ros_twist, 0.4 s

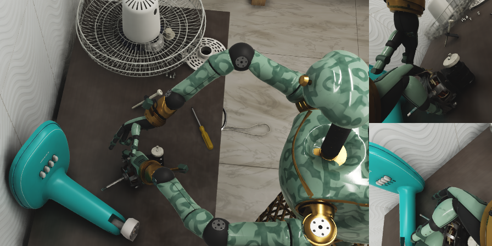R 571 -48 129, 31 90 -30, 70 -43 -57, 61, tips 13 -11 103, 13 89 104, 5 37 63. L 530 -36 48, 15 -10 -98, -68 71 -18, 71, tips 4 1 103, 19 -84 106, 4 -81 105. Camera 373 714 1615, 2 -50 -86, -100 -9 3

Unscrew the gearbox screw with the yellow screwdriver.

right_twist: {linear: {x: -0.036, y: -0.129, z: -0.100}, angular: {x: 0.00, y: 0.93, z: -1.57}}
right_gripper: {position: 0.061}
right_thumb: {thumb_x: 0.000, thumb_y: 0.000, thumb_z: 0.000}
right_index: {index_x: 0.000, index_y: 0.000, index_z: 0.000}
right_middle: {middle_x: 0.000, middle_y: 0.000, middle_z: 0.000}
left_twist: {linear: {x: 0.000, y: 0.001, z: 0.000}, angular: {x: 0.00, y: 0.00, z: 0.00}}
left_gripper: {position: 0.056}
left_thumb: {thumb_x: 0.000, thumb_y: 0.000, thumb_z: 0.000}
left_index: {index_x: 0.000, index_y: 0.000, index_z: 0.000}
left_middle: {middle_x: 0.000, middle_y: 0.000, middle_z: 0.000}
